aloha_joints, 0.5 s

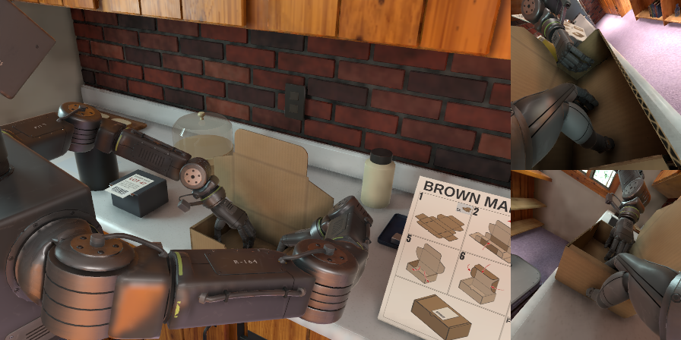R joints 72 31 -86 58 125 -75 -74, 542 -127 929, -23 9 -97, -5 99 10, 4, tips 15 33 102, 18 48 104, 3 49 103, -11 49 102, -24 55 91. L joints 84 32 -109 87 100 -32 -22, 536 40 914, 1 -1 -100, -35 94 -1, 60, tips 12 -1 104, 17 -74 105, 4 -75 105, -10 -76 102, -23 -77 91. Torso joints 781. Base. Camera -91 -614 1589, 65 60 -46, 68 -74 0
[1.460, 0.555, -1.895, 1.524, 1.739, -0.551, -0.390, 0.75, 0.012, -0.001, 0.104, 0.017, -0.074, 0.105, 0.004, -0.075, 0.105, -0.010, -0.076, 0.102, -0.023, -0.077, 0.091, 1.255, 0.535, -1.498, 1.005, 2.187, -1.301, -1.283, 0.04, 0.015, 0.033, 0.102, 0.018, 0.048, 0.104, 0.003, 0.049, 0.103, -0.011, 0.049, 0.102, -0.024, 0.055, 0.091, 0.781, 0.000, 0.000, 0.000]

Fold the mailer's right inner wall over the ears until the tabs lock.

[1.434, 0.541, -1.895, 1.487, 1.751, -0.551, -0.419, 0.72, 0.013, -0.004, 0.105, 0.017, -0.075, 0.106, 0.004, -0.075, 0.105, -0.010, -0.076, 0.102, -0.023, -0.077, 0.091, 1.228, 0.486, -1.489, 0.912, 2.191, -1.320, -1.327, 0.00, 0.015, 0.048, 0.095, 0.017, 0.042, 0.102, 0.003, 0.048, 0.103, -0.010, 0.046, 0.101, -0.023, 0.053, 0.092, 0.780, 0.000, 0.000, -0.001]
